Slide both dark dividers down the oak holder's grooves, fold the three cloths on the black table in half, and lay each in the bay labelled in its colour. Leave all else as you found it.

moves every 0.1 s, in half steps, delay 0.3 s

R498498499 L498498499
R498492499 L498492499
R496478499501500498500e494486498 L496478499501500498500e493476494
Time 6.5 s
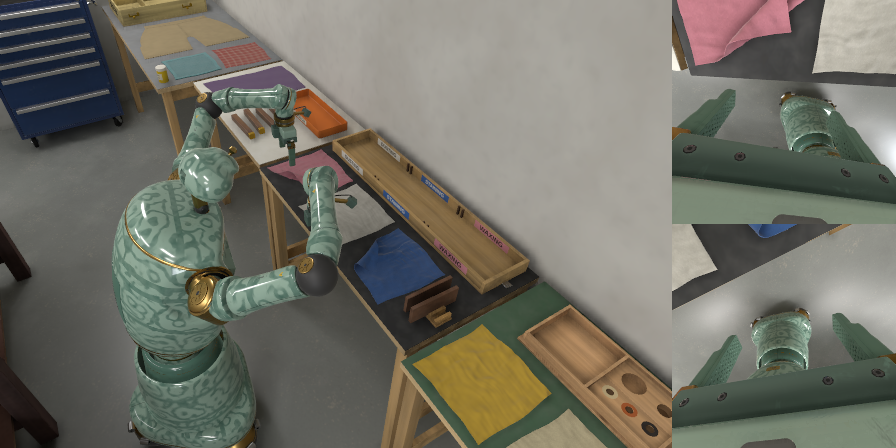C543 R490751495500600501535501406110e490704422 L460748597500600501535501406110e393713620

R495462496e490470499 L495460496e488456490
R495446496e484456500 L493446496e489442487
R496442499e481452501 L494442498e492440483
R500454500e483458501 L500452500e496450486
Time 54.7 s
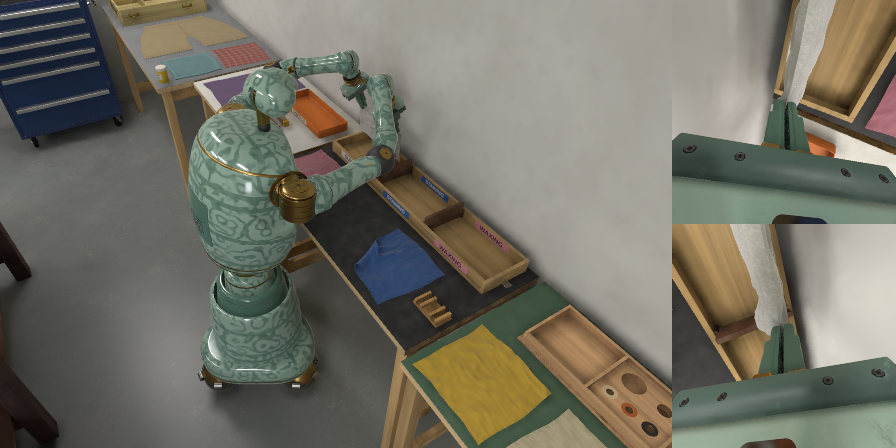C543 R557745634533592520580461546003e534722556 L532745678534592519420539454003e443713682

hold
R507508498 L503508503
R510518501 L507516504
R518532503 L514532508
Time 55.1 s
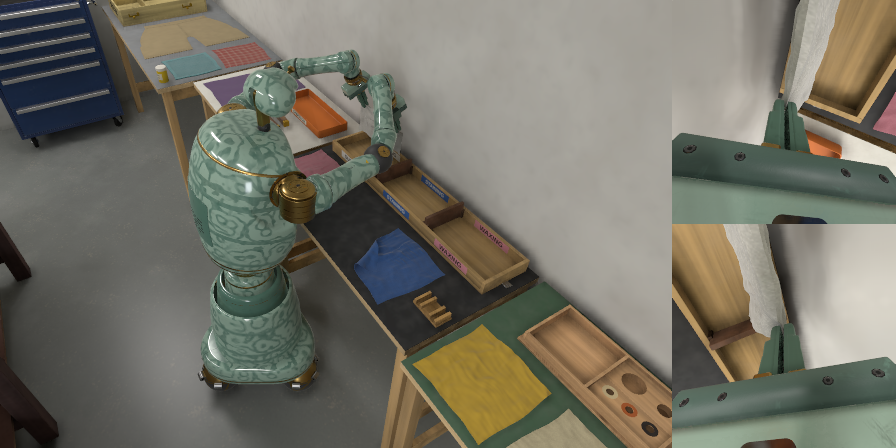C543 R558745635535591521579460546003e533722556 L532745680536591520421541455003e443714682

R523544506 L518544509
R521552506 L518552511
R516554502 L512552508
R507552498 L503552503
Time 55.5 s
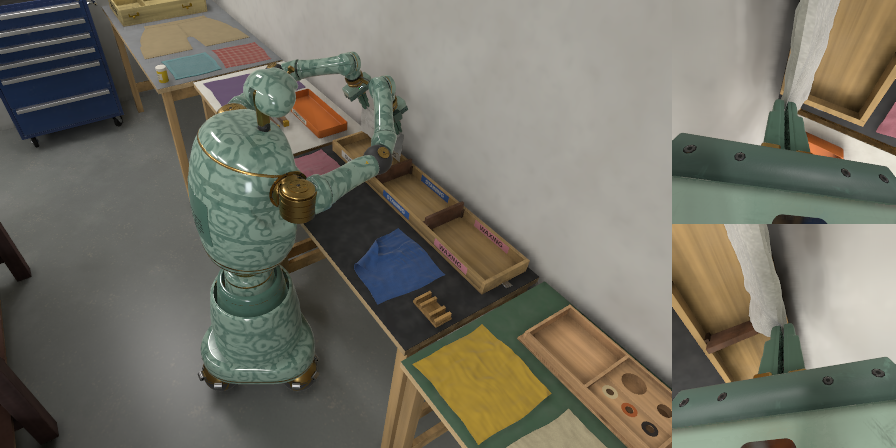C543 R560749636535591521579460545003e533725557 L535750681536591520421541455003e445717682

R496552493498500499500 L493550496
R483550485 L482548491499500502500
R476550481498500501500 L473548486
R473550478 L468548481499498504500
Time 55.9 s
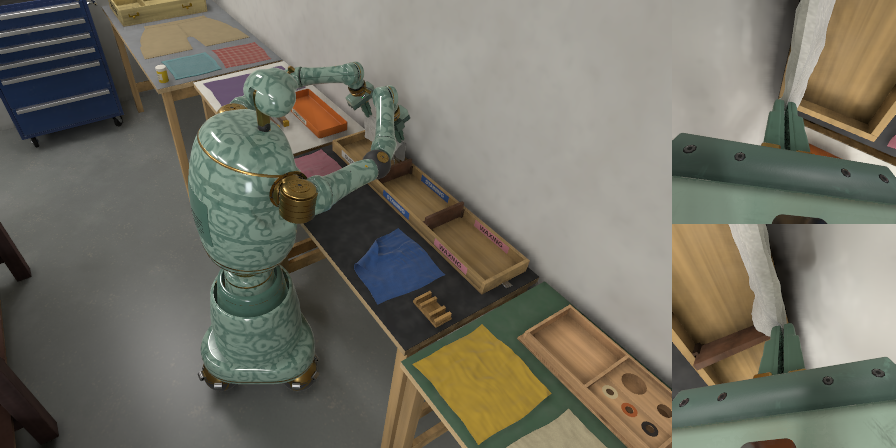C543 R562760637534592521579460545003e533730556 L537760682536591520421541455003e445722682

R469550477498500501500 L466548480
R467550476498500501500 L464548480
R467550478 L464548482499500504500
R469550477497502503500 L464548480
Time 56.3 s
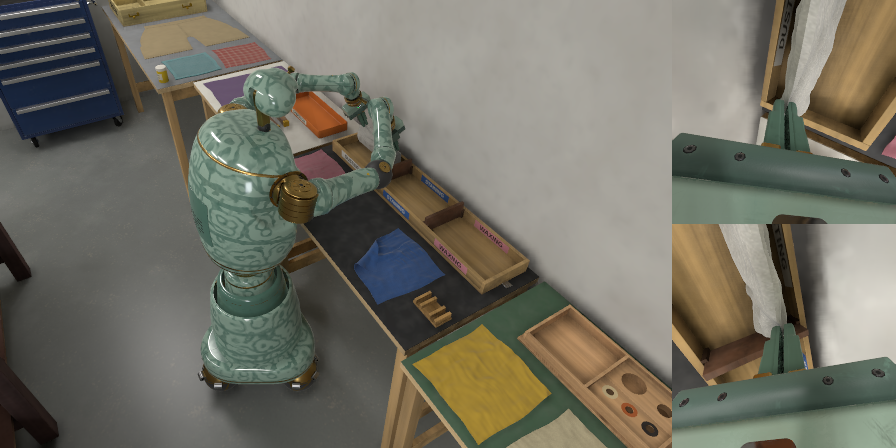C543 R557769634534592520580461546003e535738552 L531770679534592519420539454003e440726684

R469548477 L466548480499500504500
R469546477497500503500 L468546481
R470544479 L469542483499500504500
R476538483495500503500 L473534484
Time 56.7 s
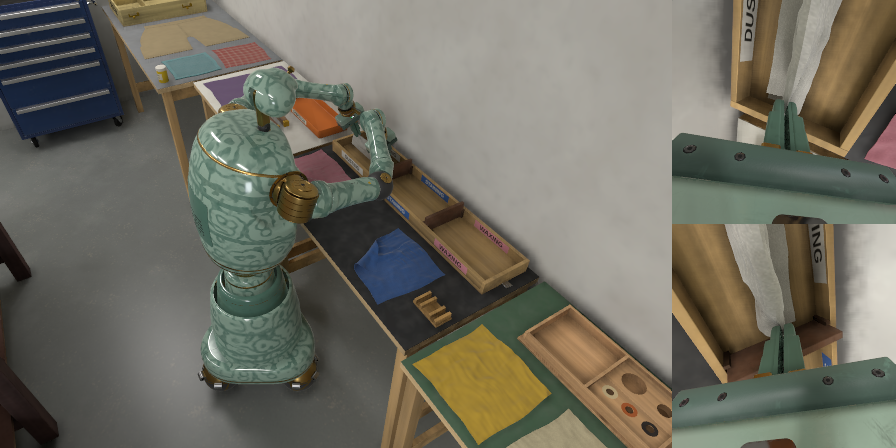C543 R551778631532593520580462546003e535744549 L525778675533593518420538454003e436729685

R482530484 L478528488499500504500
R487520488 L484520491
R492512492 L489512495
hold
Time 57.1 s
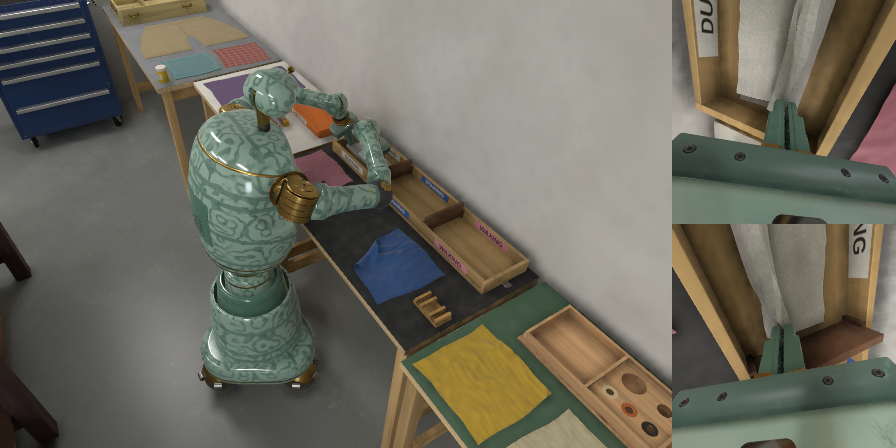C543 R545786627530593519581464547003e535750546 L519786672531593517419536453003e432733685

hold
R501504496
hold
R501502496499500502520 L498502499502500501520
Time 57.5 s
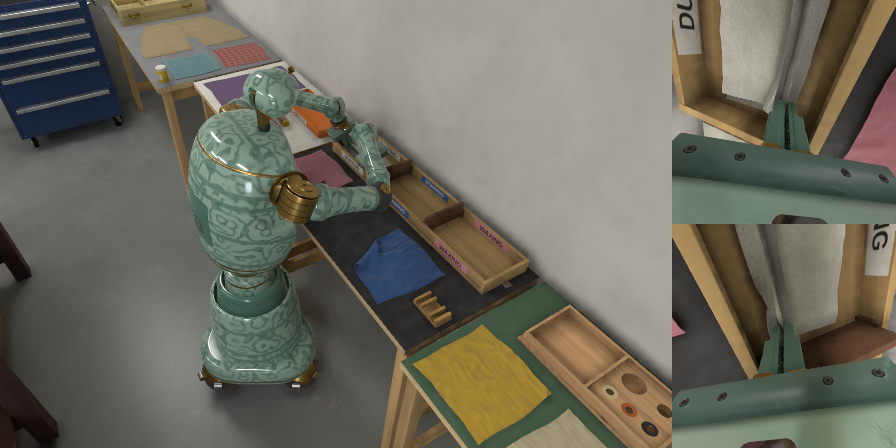C543 R543789626530594518581465547003e535751545 L517789671530594517419534453003e431734685

L498500499
hold
R499500498 L501498496
R498498499 L501498496
R498490499 L501490498
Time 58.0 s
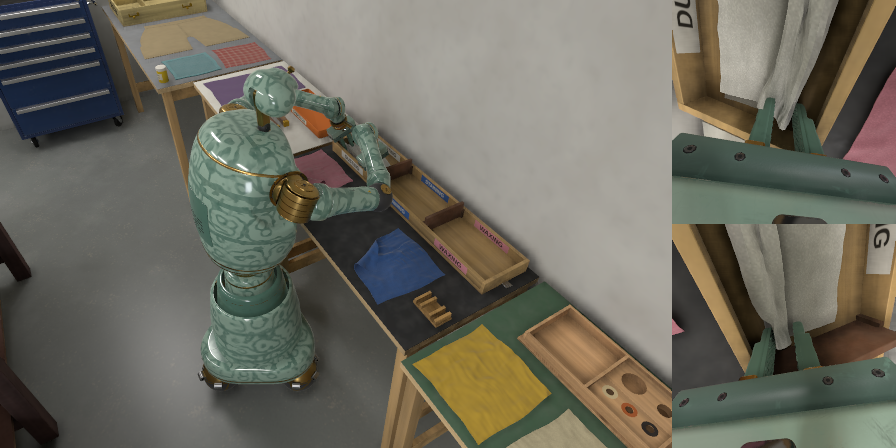C543 R543789626529594518581466547023e535751545 L517789671530594517418535454023e431734685

R498478499 L498478499
R498460499 L498460499
R496444499 L497444497
R485434496 L485434494
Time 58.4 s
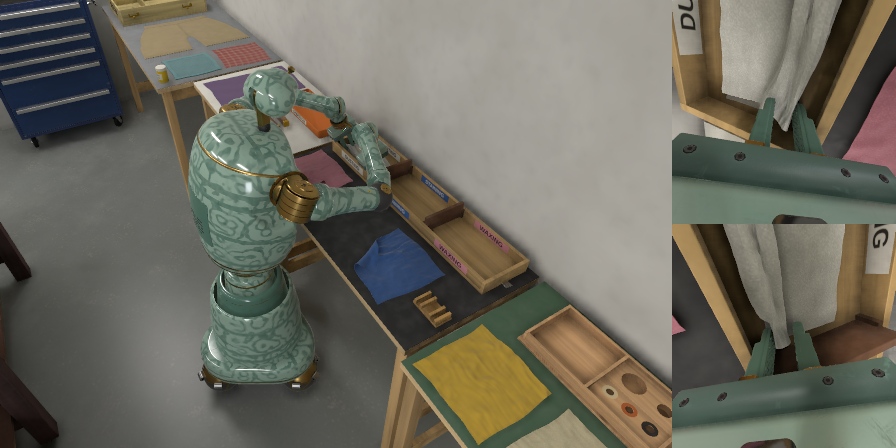C543 R543787626529594518581466547023e535750545 L517787671530594518418535454023e431733685

R470434489498502499500 L468434489498500501500
R445448482496502505500 L444446484496498505500
R423466478493500510500 L423464478493498510500
R406486474491500516500 L406486472491500516500
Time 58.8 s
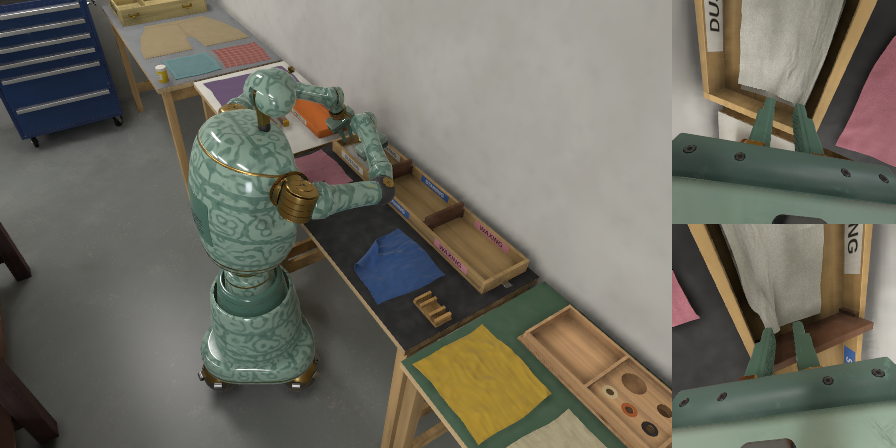C543 R540774625529594517582466547023e537743546 L514774670530594517418534454023e429727687

R396500471488500520500 L397500469488500522500
R393510468485500523500e494482515 L391508467487500523500
R393512468485500523500e491488516 L393512468485500523500
R397510469487500523500e489492518 L397510469485500523500
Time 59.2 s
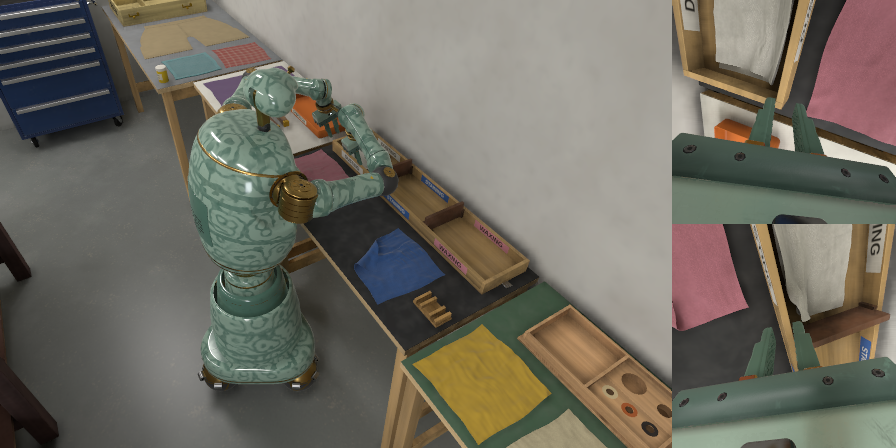C543 R522770619520597512584477549023e538735548 L496770665520597512416524452023e418722688

R404508473488500522500e489494518 L404508471488500522500
R427506480491500516500e490498514 L427506478491500516500
R452506487495500511500e493502510 L452506485494500513500
R477502492496500507500e497502503 L475504491496500507500
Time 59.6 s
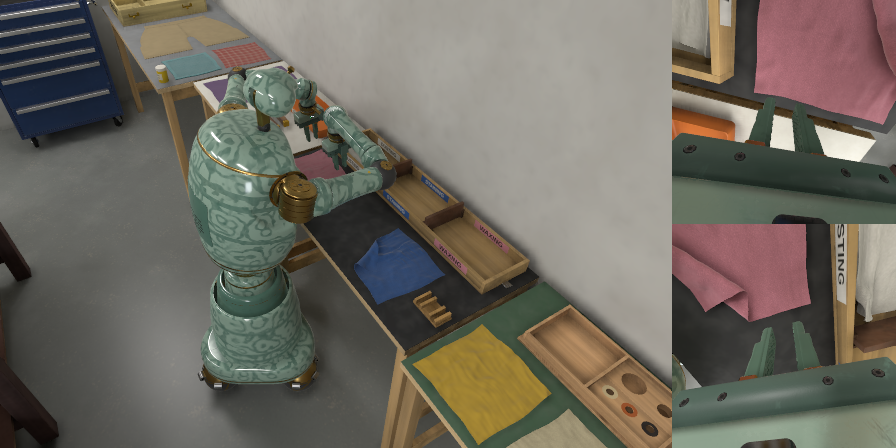C543 R503772614507600504586492550023e537734551 L477772659507600504414508450023e408721688

hold
hold
R498500499
hold
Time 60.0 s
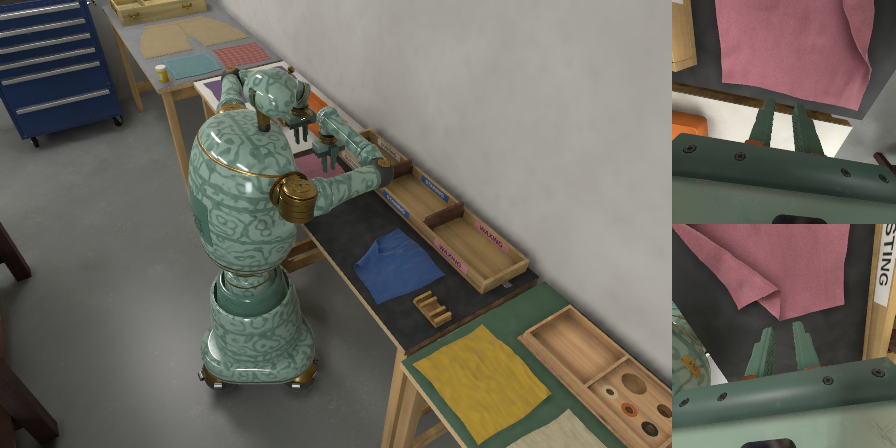C543 R495773611500600500587500550023e535734553 L468773657501600500413501450023e402721687

hold
R509506507500502500523 L510506507500500500523
R521516514 L525516513
R539530525500502500500 L544530523500502500500
R550538535 L556538530500504500500
R552542537502502499500 L562542532
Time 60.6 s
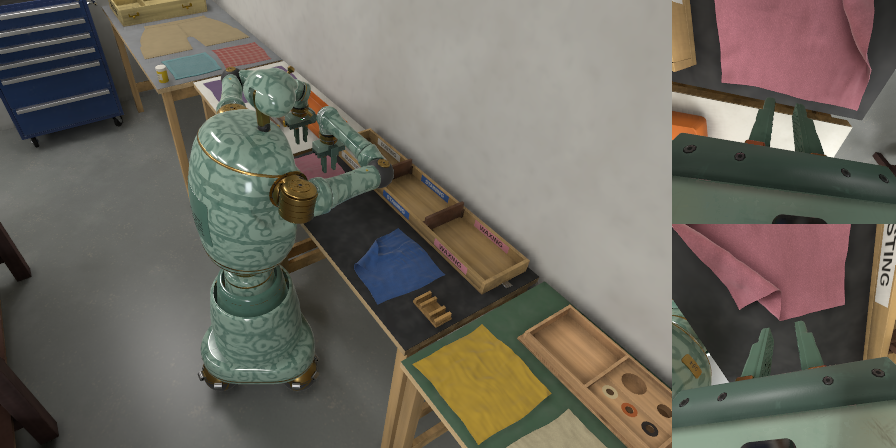C543 R496774612500600500587500549046e535735553 L470774658500600500413500450040e404722687

R550544537502504499500e480546505 L560546531502504501500
R538550527e478548504 L545550523
R525552515e481544501 L529552516501502498500e523518498
R510546507 L512546508
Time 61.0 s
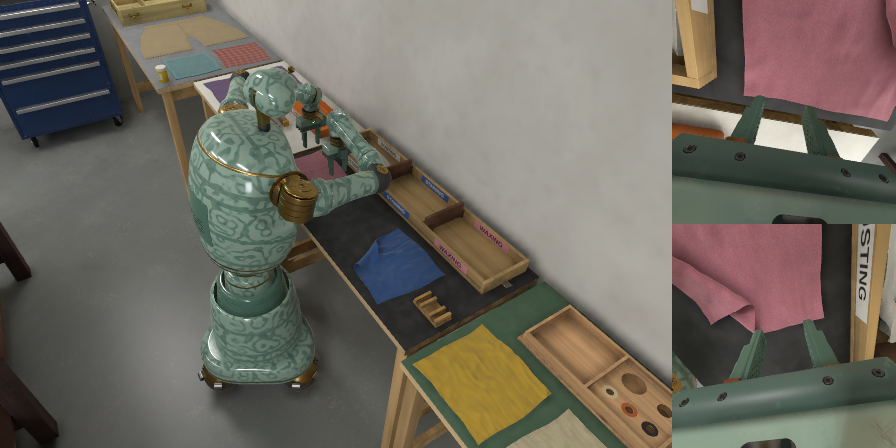C543 R506782619499600500588500548046e532743554 L482782664500600499412499452046e414726688

R501536502 L504534501
R500524500 L501524498
R501514498 L500514500
hold
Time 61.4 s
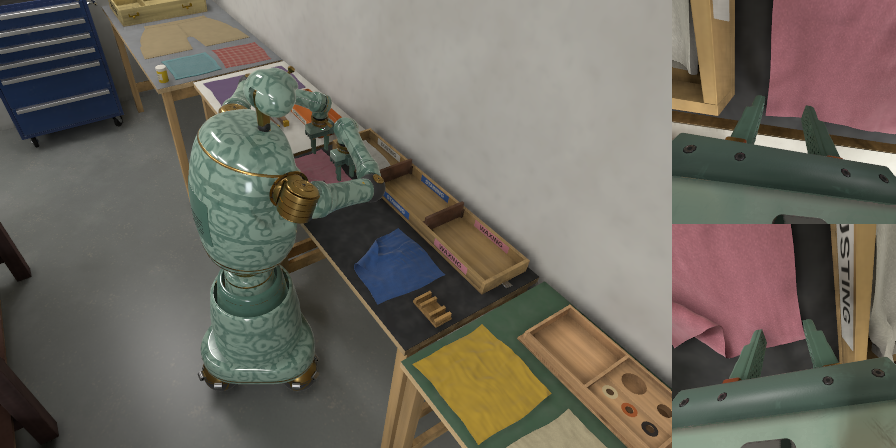C543 R510792623499600500588501547046e529751553 L487793666499600500412499453046e417730688

hold
hold
R500510500498500499460 L500504500500500500460
R502510501498500499490 L499504502501500498460
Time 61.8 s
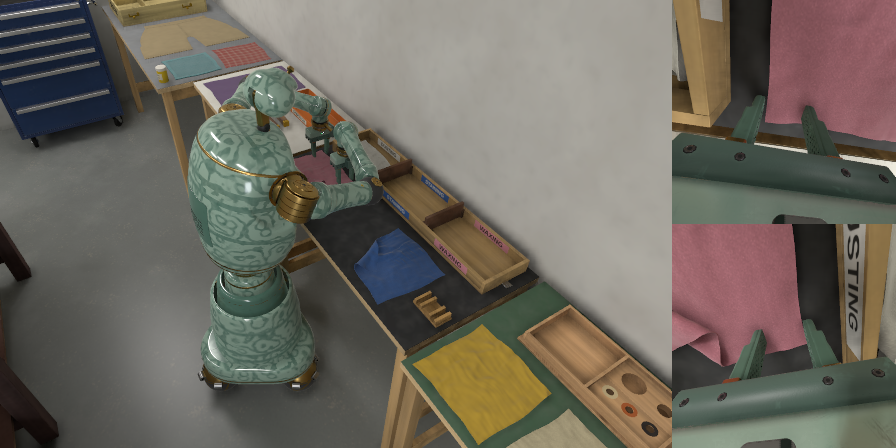C543 R510794623499600501588500547046e528751553 L487795666500600500412500453046e417730688

R504508501501500498490 L503504503502500499490
R504508499501500498495 L503504503502500499495
L501506502500500500492
L501504502501500498495
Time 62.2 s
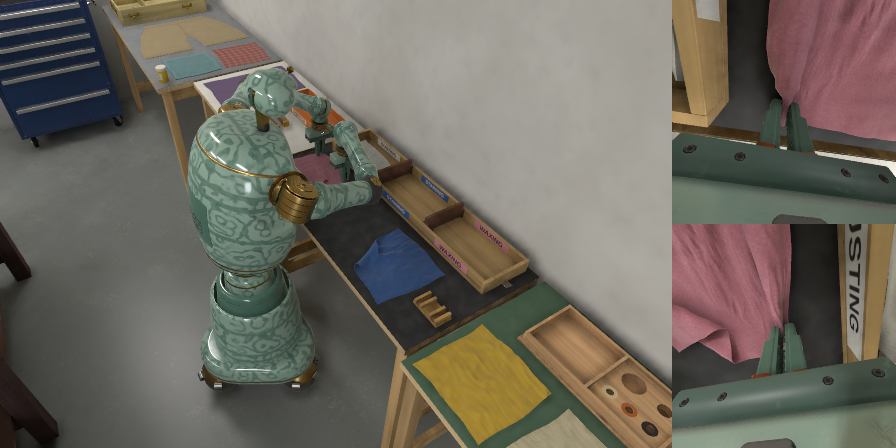C543 R510794623499600500588501547019e528751554 L487795666500600500412500453009e417730688

L501504502500500500495
hold
hold
hold
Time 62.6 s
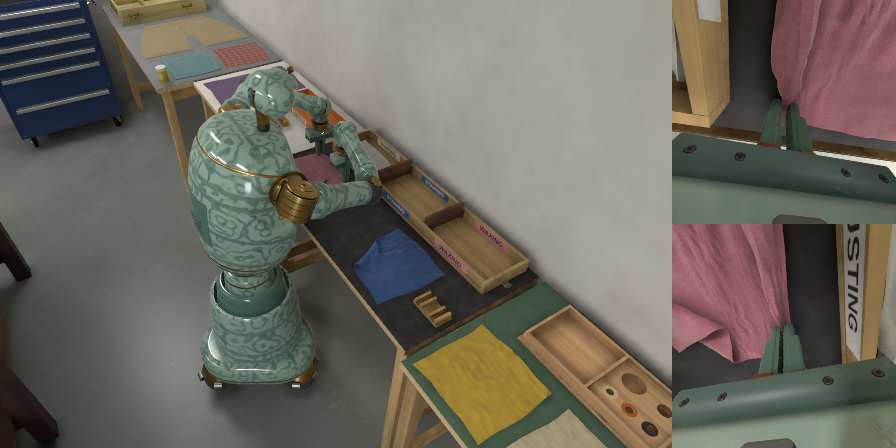C543 R510794623500600500588500547002e528751553 L487795666500600500412500453008e418730688

hold
R501502498 L499498502
R499494498 L498490501
R497480495 L496474499
R494462492 L491460495
R490446491 L488446492
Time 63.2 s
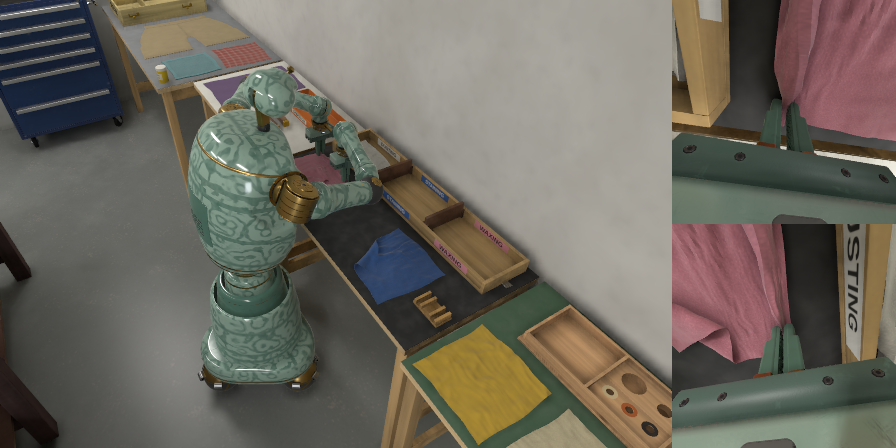C543 R510794623500600500588500547002e528751553 L487794666500600500412499453008e418730688

R488436490 L487436494
R490428491 L487428494501498498500
R493424490500500500500e513444504 L490424493
R495418488501500498500e512440501 L490418491
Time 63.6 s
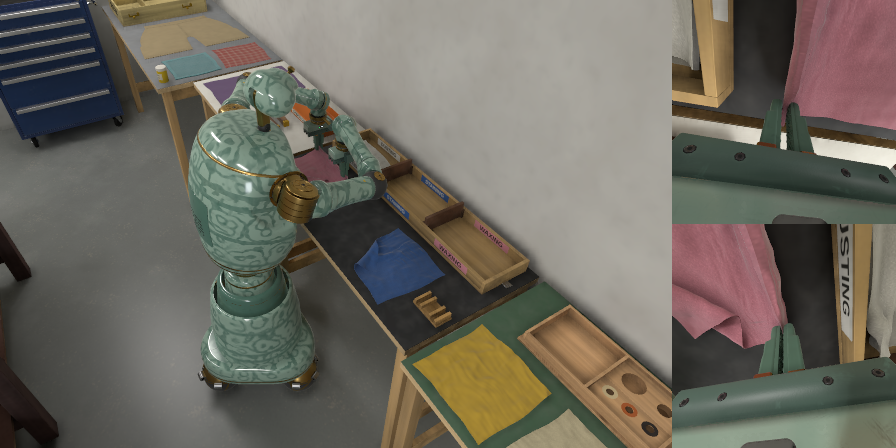C543 R508784621500600501588499547002e532743554 L485784665500600500412500453008e415726688

R497414489e512432501 L492414492502498499500
R499410489501498498500 L494410490
R501410490501498496500 L496410491501498498500
R508412486501498496500 L501412488501498496500
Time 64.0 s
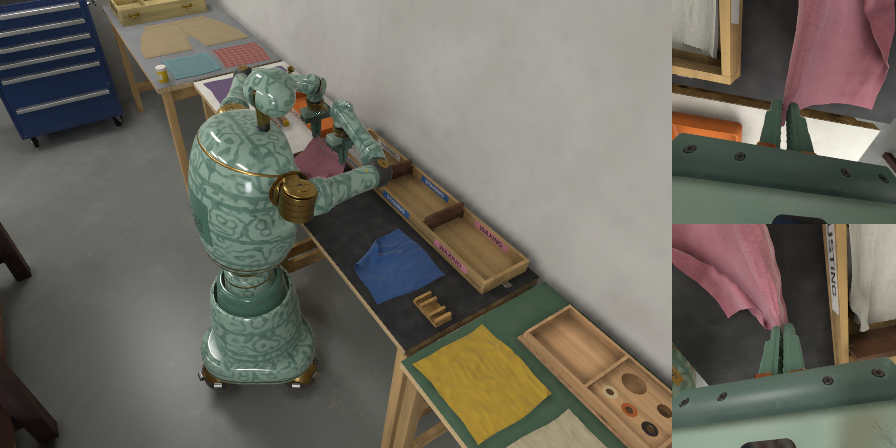C543 R507766619501600501588498548002e535730554 L483766664502600501412502452008e413718688

R514416479501498496500 L509416482503498497500
R529426471502498494500e514444471 L524424473504498495500
R544434462502498494500 L541432466504498495500
R559442452502500492500e527450441 L556442455504500495500
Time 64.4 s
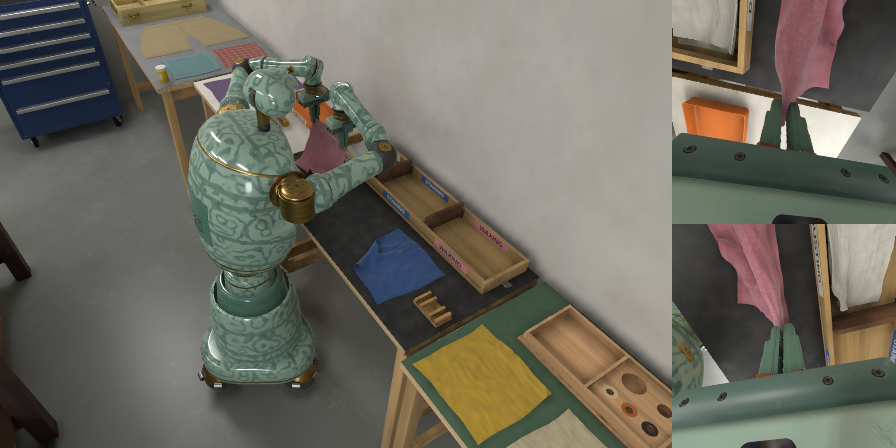C543 R508748617504600503587495549002e537714552 L483748661505600502413505451008e415710687

R570448443502500492500e531452426 L569448447506500493500
R575452438502500492500e528458423 L574452442507500491500
R578454437502500492500e525464420 L576454442505500491500
R578456437503500490500e520468420 L578454443505500491500
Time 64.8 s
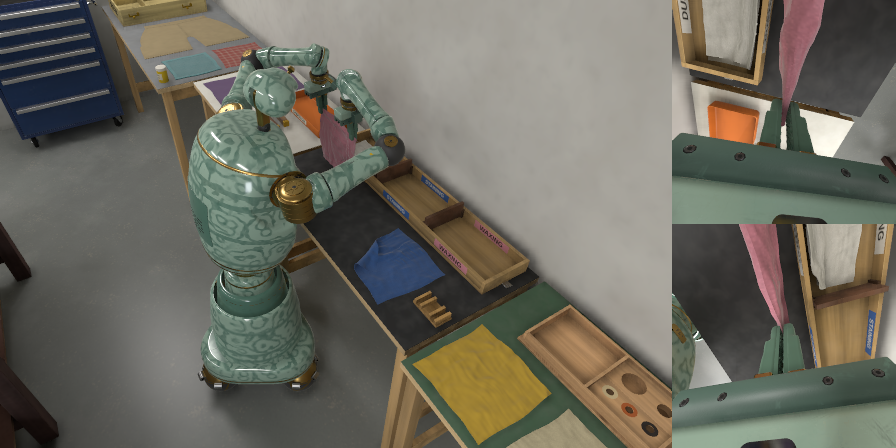C543 R520735608509599506586490550002e542704541 L494736652509599505414510451008e428701684

R580460437503500490500e517478424 L578456443507500491500
R585462441503502490500e511474424 L582460446507500491500
R586468445505502491500 L582466450505500491500
R588478452505500489500 L587476458505500489500
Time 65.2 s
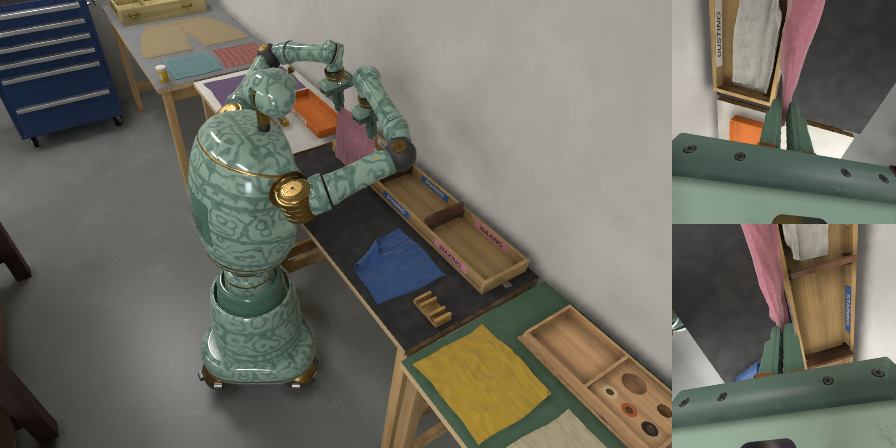C543 R536726595514599509585483549002e546698525 L510726640515599508414517451008e445692676

R593488457503500488500 L591484463507500490500
R596494462503500488500 L594494468507500490500
R599498465504500487500 L597498471508500488500
R600500468504502487500 L597500473508498488500
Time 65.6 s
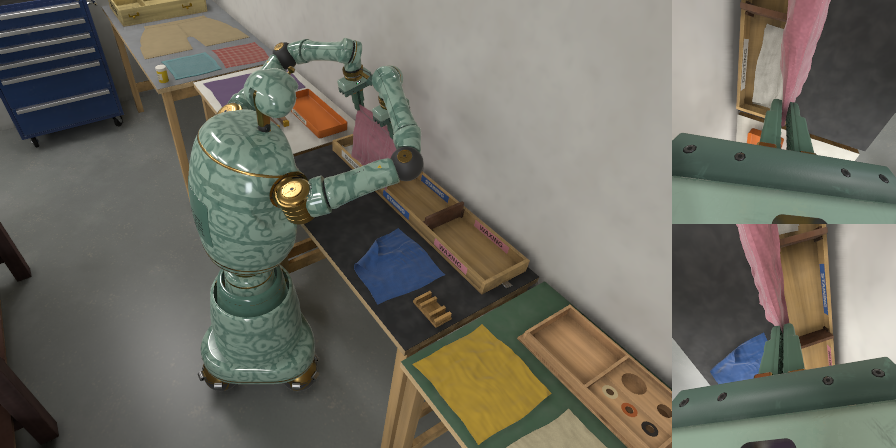C543 R553721586520597513584476548002e549698513 L528721630521597512415524452008e460689664

R598500467504502487500e511546484 L595500473508498488500
R598502467506500487500e510546488 L594498474506500487500
R595502466505500489500e507542490 L592498474506500487500
R583502471503502488500 L581500479507500490500
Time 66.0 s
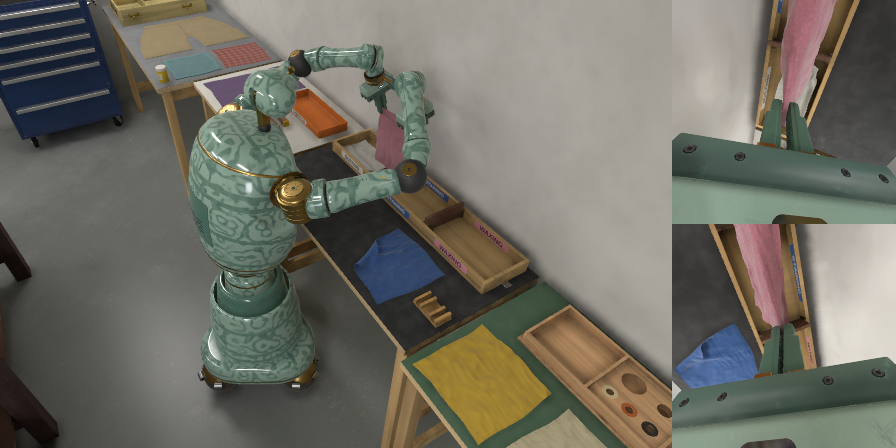C543 R571720580526595516583469547002e550703509 L546721624526595516417531453008e470690655

R569502476501502490500 L565500483507500491500
R549502482500502492500 L546498490504500493500
R530500490 L529498492
R514500494 L514500496
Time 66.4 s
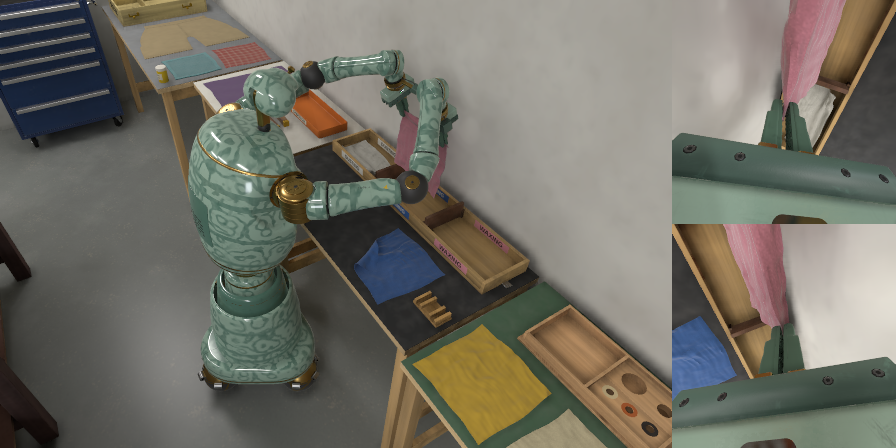C543 R589721575532593520580462546002e552711507 L563721619533593519420538454003e481693639

R505500497501500498500
L501500502502500499500
hold
hold
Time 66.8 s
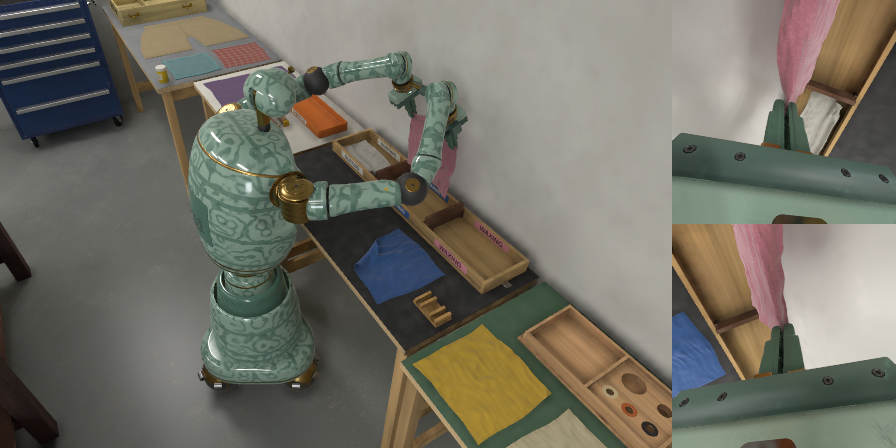C543 R595721573535592520580460546002e552713507 L569721617535592520420540454003e485694630

hold
R498498499 B500495500
B500486500
B501476500
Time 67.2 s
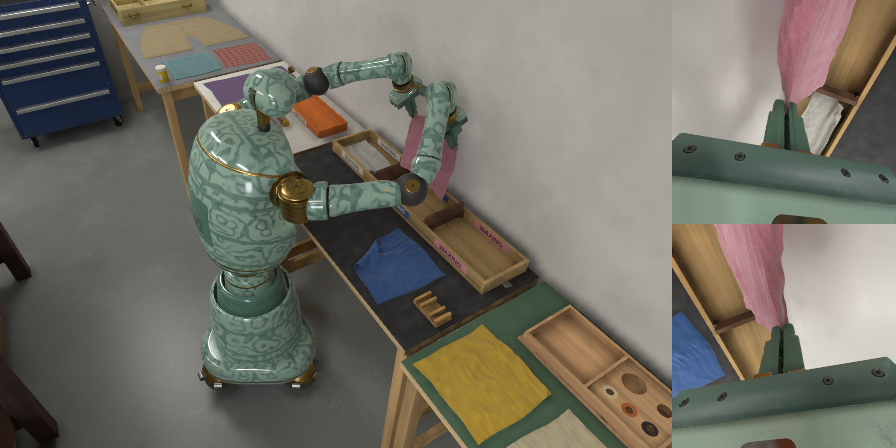C543 R595721573535592520579460545002e552713507 L569721617535591520421541455003e485694630

B501466499
B501458499
B501451500
B501446500
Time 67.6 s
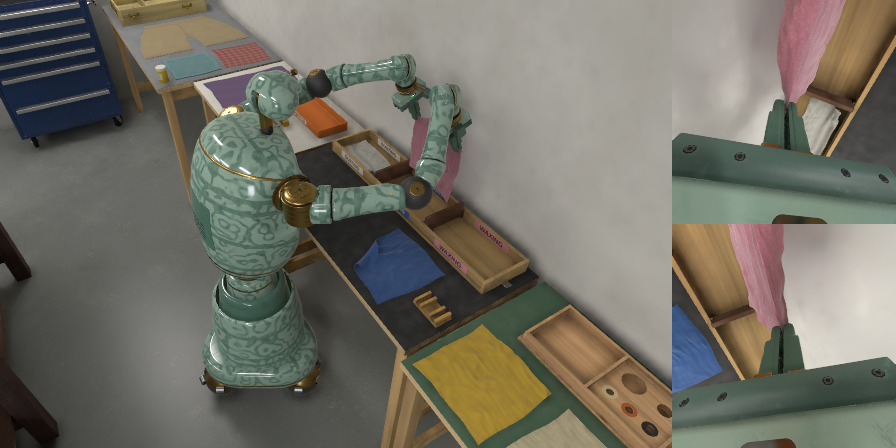C543 R599721565535592520579460545002e557713499 L574721610535591520421541455003e490694622

B501441500
B501439499
L499498498 B501439499
B501441499
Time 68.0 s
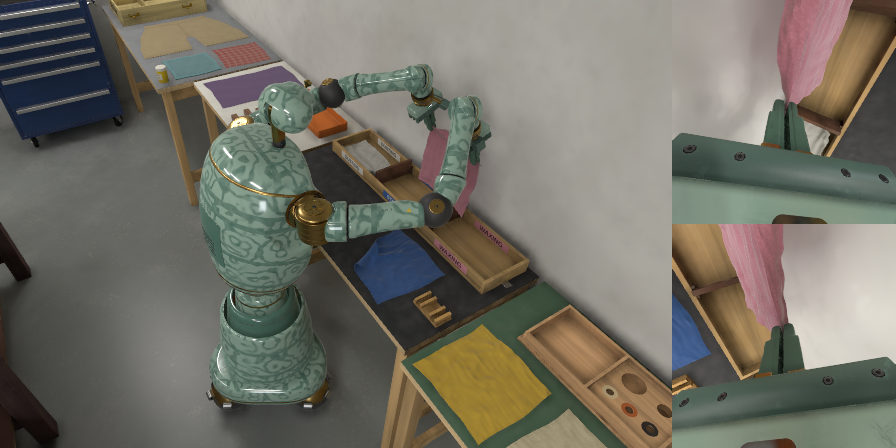C543 R611721546535592520580460545002e568713480 L585721591535591520421541455003e501694603

B501444499
B501449500
B501455500
B501463499
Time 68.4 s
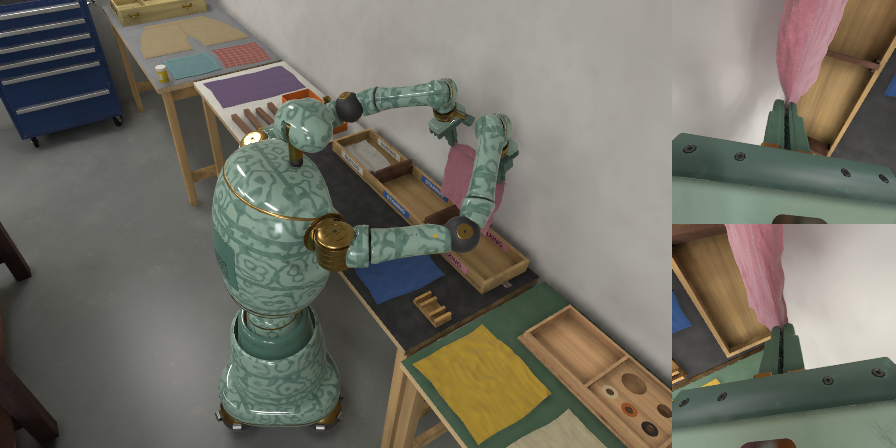C543 R622721526535592520580460545002e578713463 L597721571535591520420541455003e511694586

B500472499
B500482500
B500492500
hold
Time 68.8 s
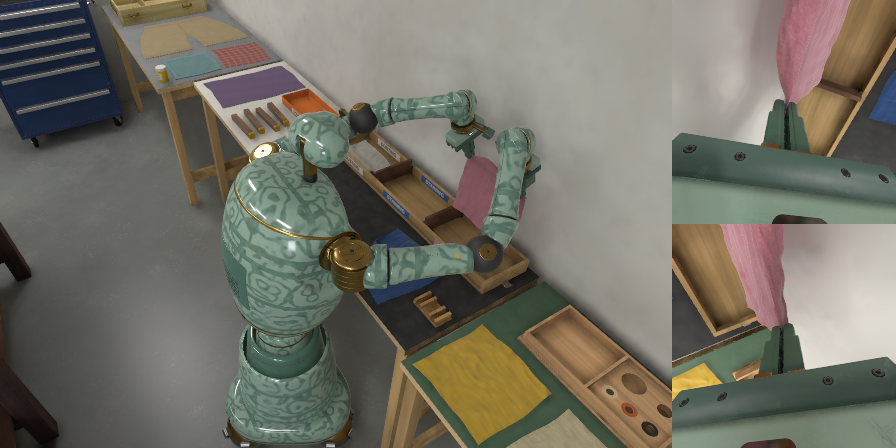C543 R632721509535592520580460545002e589713444 L607721554535591520420541455003e522694567

hold
R501504502 L501506502
R507514504 L505516504
R514530510 L512532510
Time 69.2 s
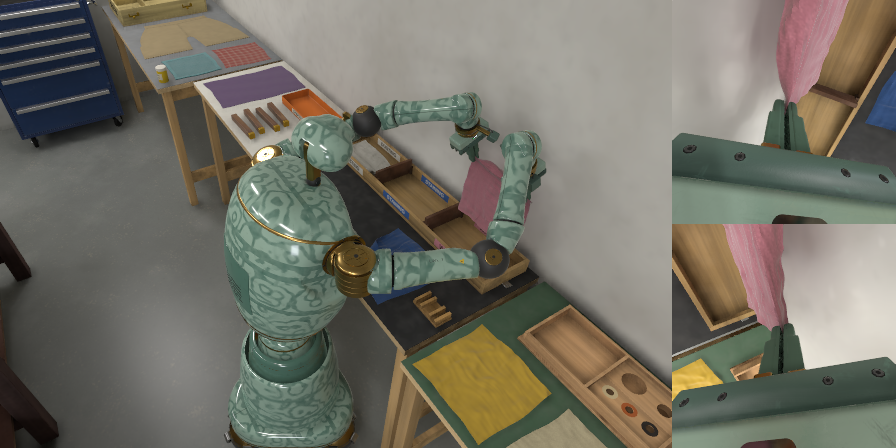C543 R633721508535592520580460545002e590713443 L607721553535591520420541455003e523694566

R518540516500498500500 L517544515500498500500
R520548516 L518552517
R517550513499498498500 L515552514
R509548507 L506550508498500499500
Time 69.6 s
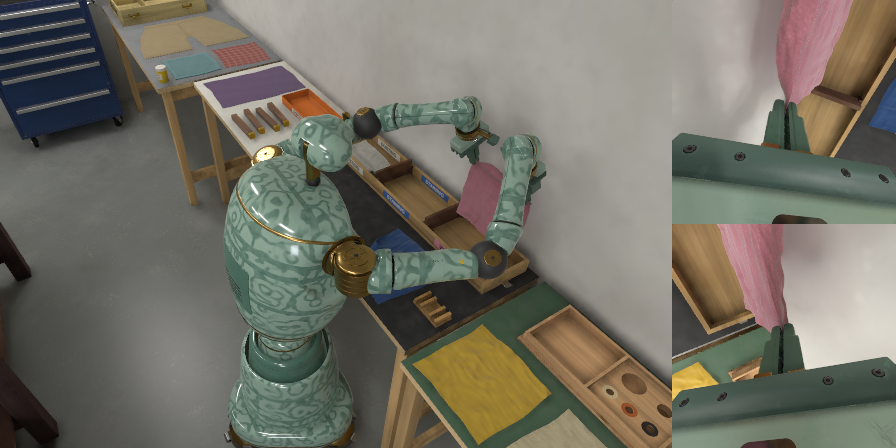C543 R635727510534592520580460545002e590717445 L610727554535591520420541455003e525698566

R498546499498500499500 L498548501498500501500
R486546492499500504500 L485548494496500505500
R475546485495500509500 L475546487496500507500
R464546480492500512500 L464546480495498511500
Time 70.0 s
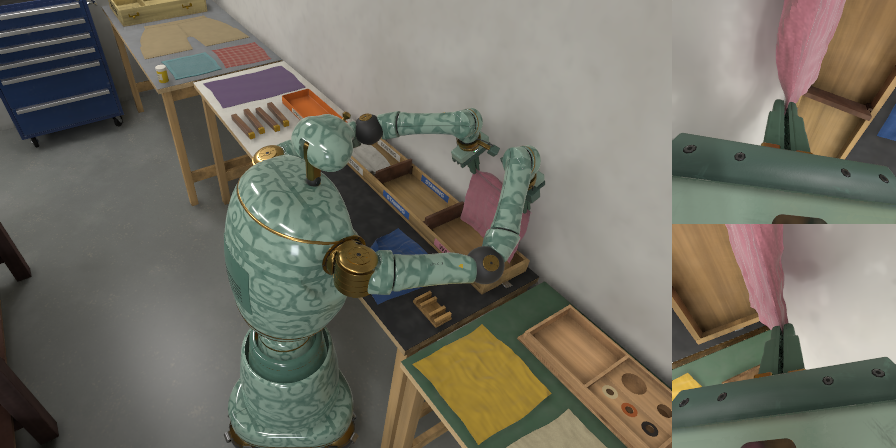C543 R638737512535592520579460546002e590724445 L612738556535592519420540454003e526704569

R459544476492500512500 L458544478494498515500
R457544476492500514500 L457544476492500514500
R457544476491500516500 L457544476492500514500
R455544475491500516500 L456546477492500514500
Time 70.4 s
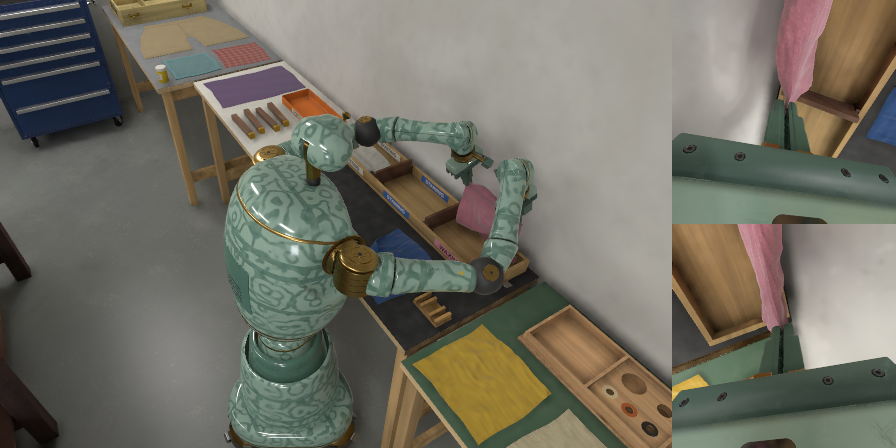C543 R632746509529594517581466548002e590727442 L607747553529594517419534453003e525708573

R455544475492500514500 L457544476492500514500e496512515
R458544474492500514500 L457542476492500514500
R458542474492500514500 L459542476492500514500
R459542476492500514500 L460542479492500514500
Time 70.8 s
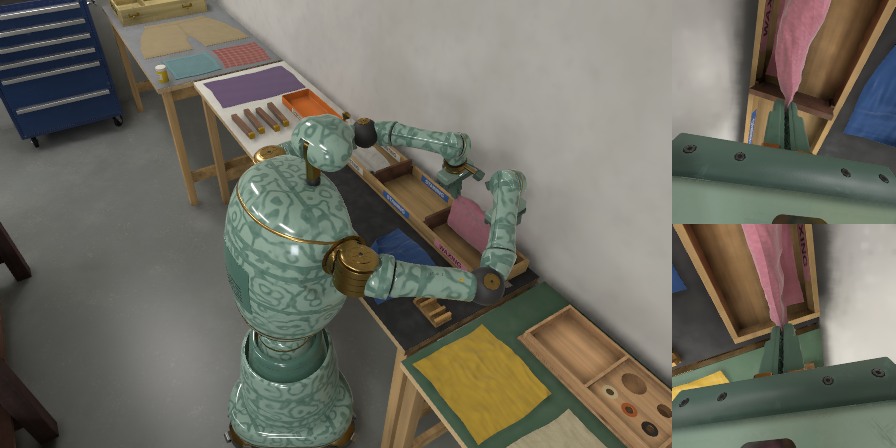C543 R623757503519598511584479549002e590731434 L597758548519598510416521451003e524713578

R462536479492500512500e496516486 L462538479492500512500
R471528484493500510500 L471528484495500511500
R482518489496500507500 L482516491
R491508493 L491508495499500504500
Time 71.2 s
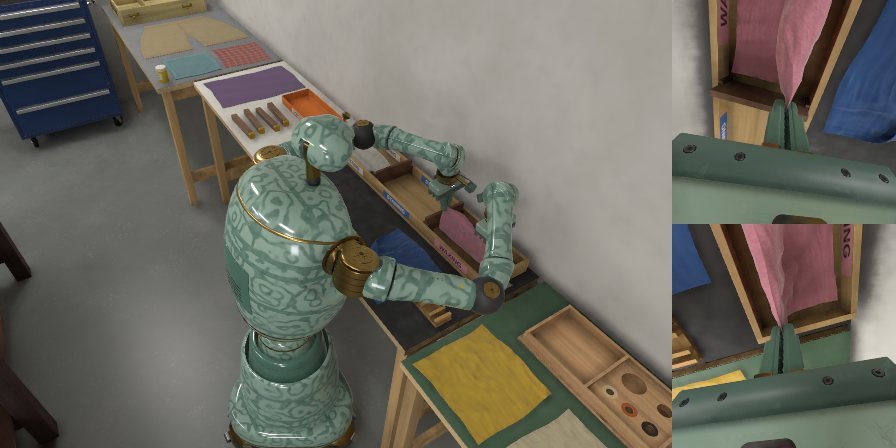C543 R615765498509599505586489550002e589734430 L589766543509599505414511450003e523716581

hold
R498498499
hold
hold
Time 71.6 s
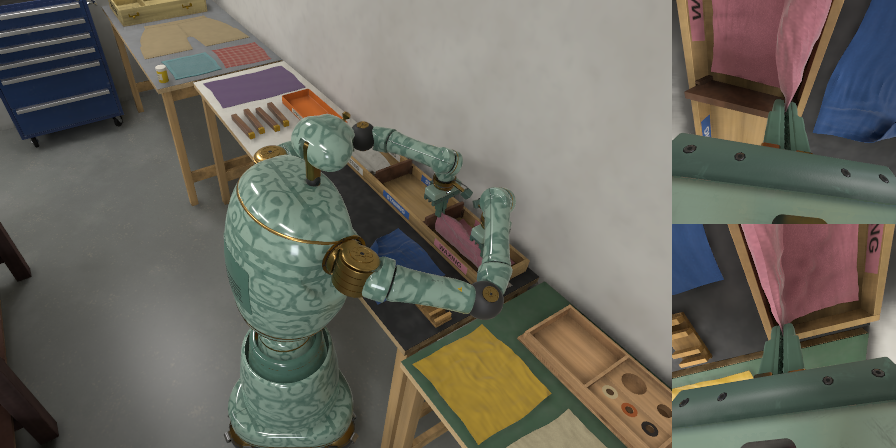C543 R612768497506600504586493550002e588735429 L587769542506600504414507450003e523717581

hold
L498498499
L498496499
hold
L498498499
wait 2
R505502504 L503502503501500498500
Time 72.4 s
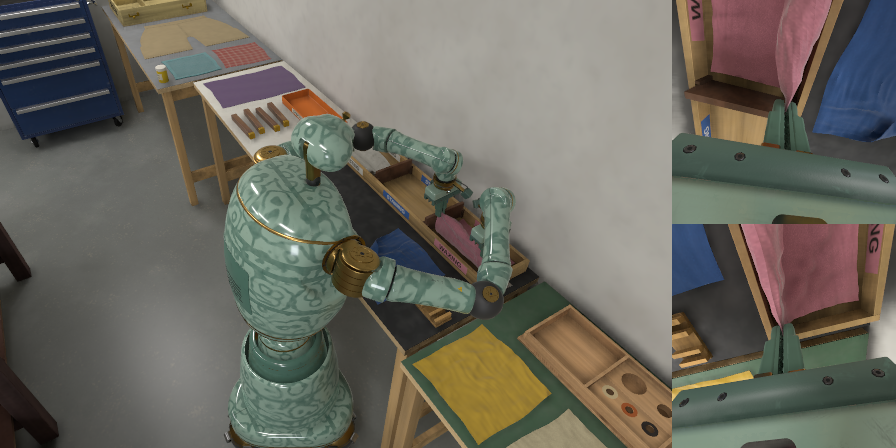C543 R612768497506600504586493550002e588735429 L587769541506600504414507450003e523717581

R512506508501500498500 L512506508
R525512513504500495500 L523512515503500497500
R534516518504500493500 L532516519504500493500
R542520522504500493500 L536520520505500491500
R543524524505500491500 L539522523505500491500
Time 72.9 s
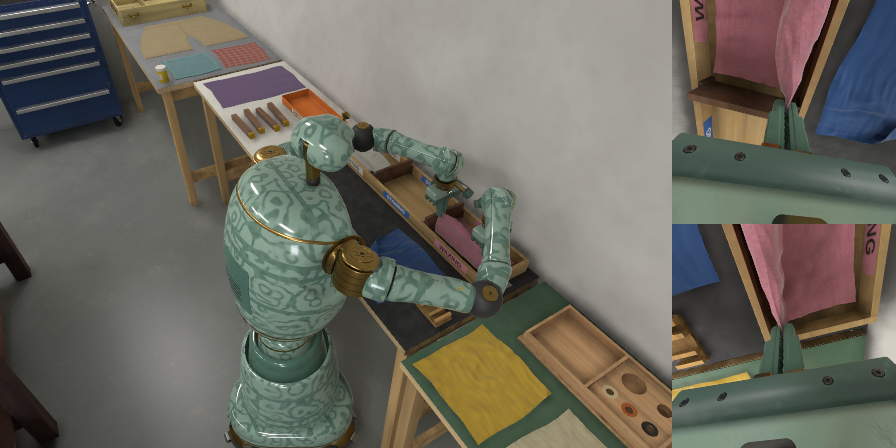C543 R615769499508600505586491550002e588736431 L589770543507600504414509450003e523719580

R541526524505500491500 L539526523504500493500
R538530521503500490500 L537530523504500493500
R536530520503500490500 L535532522505500491500
R534530520504500493500 L534530520505500491500
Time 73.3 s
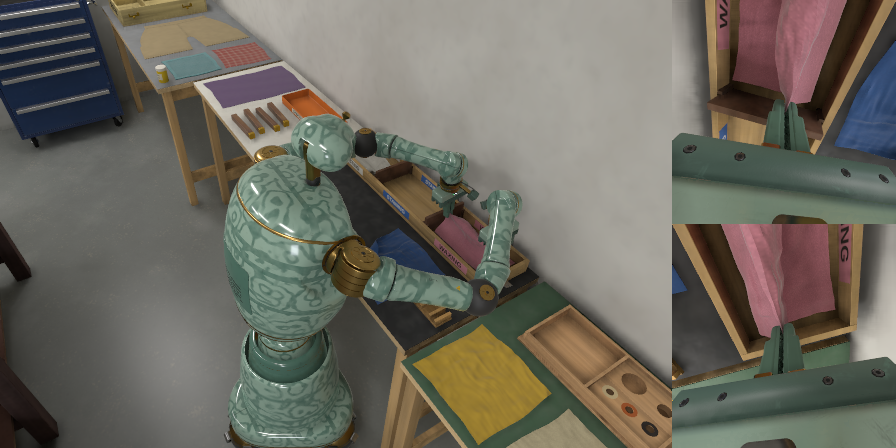C543 R624775504512599508586486550002e588741436 L597775548513599507415514450003e525723576

R531528517504500495500 L530528519504500495500
R527528514502500494500 L527526516503500497500
R524524511 L521526514
R518522509 L518522511
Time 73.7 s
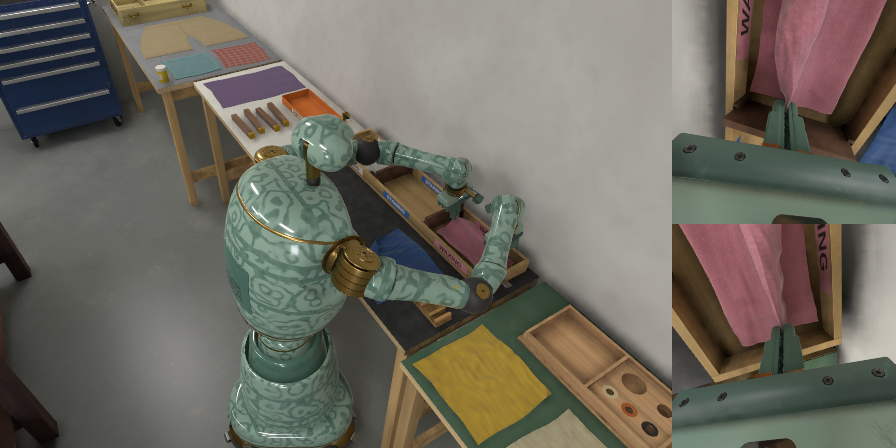C543 R631781508516598510585481549002e587745442 L604782552517598509415519451003e526727572

R516520509 L518520511
R515518506 L514518508
R511512505 L510514507
R505508504 L507506506
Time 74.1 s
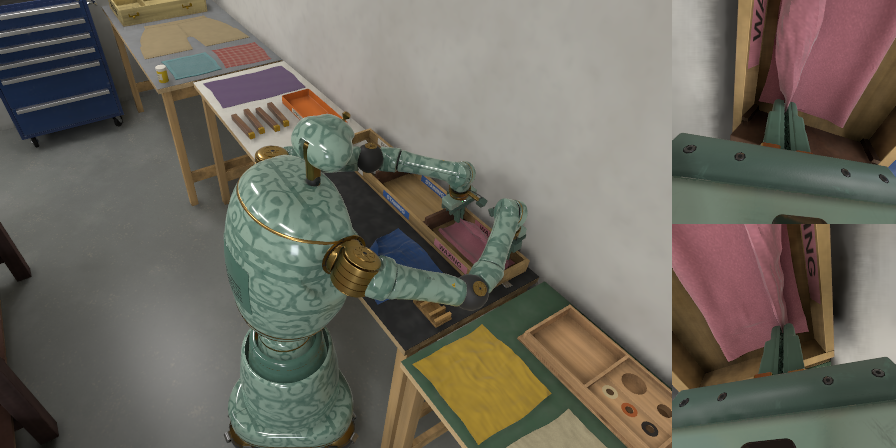C543 R635787510518598510585480549002e586747446 L609787554517598510415520451003e528730566

L503502503
R500500500
hold
L498498499
